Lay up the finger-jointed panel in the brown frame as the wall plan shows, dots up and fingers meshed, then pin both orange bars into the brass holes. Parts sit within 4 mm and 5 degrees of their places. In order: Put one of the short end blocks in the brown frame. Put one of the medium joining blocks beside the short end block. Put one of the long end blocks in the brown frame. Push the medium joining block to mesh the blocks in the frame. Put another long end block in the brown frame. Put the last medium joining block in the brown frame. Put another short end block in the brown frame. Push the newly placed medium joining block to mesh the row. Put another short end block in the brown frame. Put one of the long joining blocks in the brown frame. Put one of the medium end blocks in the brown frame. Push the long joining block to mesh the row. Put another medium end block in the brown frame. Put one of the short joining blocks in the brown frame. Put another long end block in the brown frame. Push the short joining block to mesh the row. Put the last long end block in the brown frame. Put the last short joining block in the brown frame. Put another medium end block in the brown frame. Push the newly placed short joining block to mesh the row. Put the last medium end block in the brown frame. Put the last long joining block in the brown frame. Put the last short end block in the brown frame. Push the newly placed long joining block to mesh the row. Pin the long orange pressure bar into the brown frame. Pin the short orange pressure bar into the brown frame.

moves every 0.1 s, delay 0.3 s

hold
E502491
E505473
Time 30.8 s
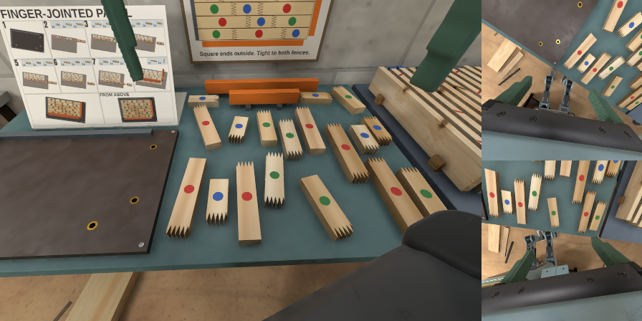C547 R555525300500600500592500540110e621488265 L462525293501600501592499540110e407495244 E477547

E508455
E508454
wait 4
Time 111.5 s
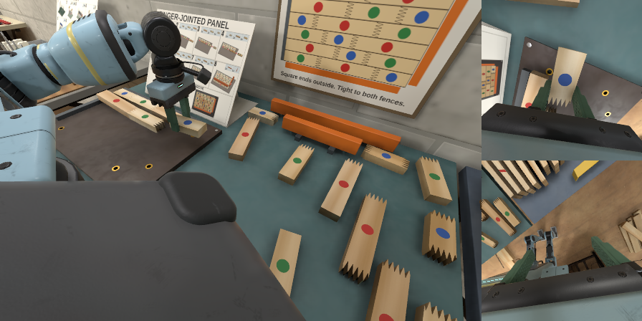C544 R578527188500600500555500416110e555489117 L454584372500600500451500413039e391543330 E557544

L498500502
L501500500500501500500
hold
L500500500
hold
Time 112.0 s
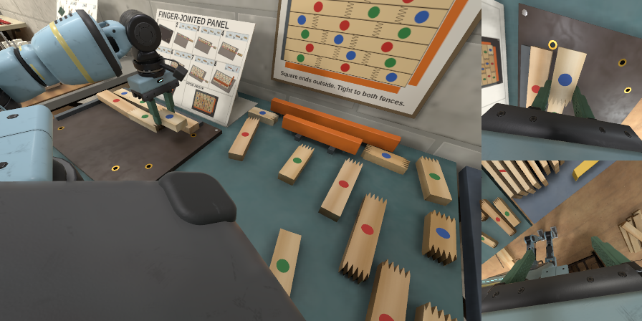C544 R578527188500600500555500416110e555489117 L446585378500600500442500418039e390543329 E557544

hold
L501510498
L501520496
L499524497
L496522501
L493515505
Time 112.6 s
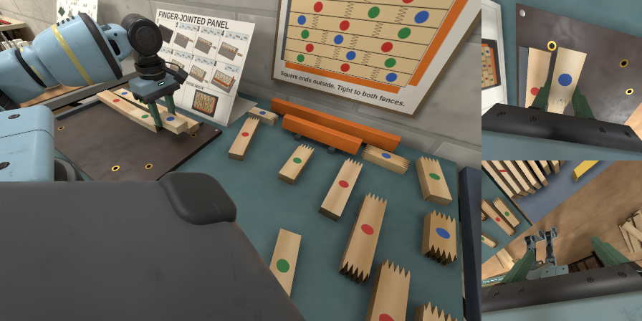C544 R578527188500600500555500416110e555489117 L447589377500600500442500419039e389543328 E557544

L490507507
L490502506e498504498
L492500505
hold
L499501501
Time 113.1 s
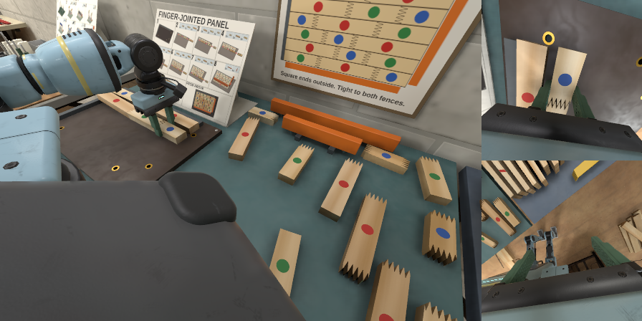C544 R578527188500600500555500416110e555489117 L443596379500600499442500419039e388544327 E557544

hold
hold
L500501500501500500519
hold
hold
hold
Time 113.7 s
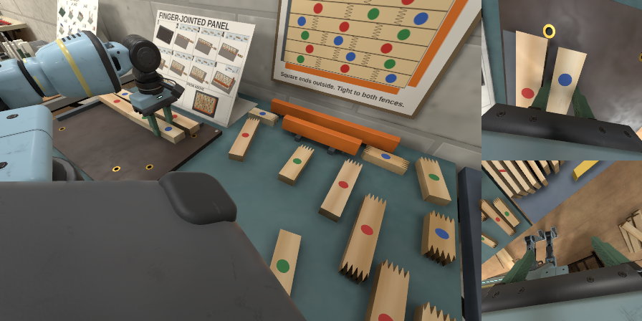C544 R578527188500600500555500416110e555489117 L442597380500600500442500419039e388544326 E557544

L500496500
L499488499
L497481499
L493478500
L483483502
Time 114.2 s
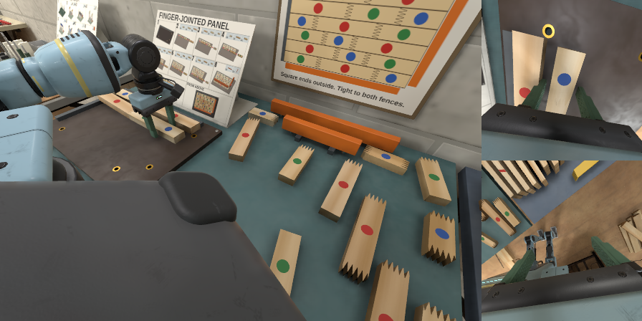C544 R578527188500600500555500416110e555489117 L442595379500600500442500419058e388544326 E557544

L469491505
L455498507e488500482
L444500509500499501500e487503480
L444501508
L452504507
